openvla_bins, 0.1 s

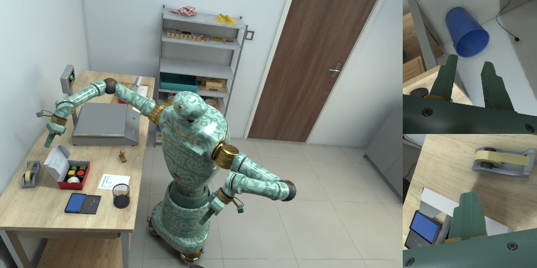R -763 54 1317, -43 90 3, -64 -33 69, 0. L 10 349 1083, -60 77 24, -27 8 -96, 31. Base. Camera 1157, 15 -78 -60

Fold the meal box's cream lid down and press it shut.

126 132 128 128 128 128 0 128 128 128 128 128 128 72 128 128 128
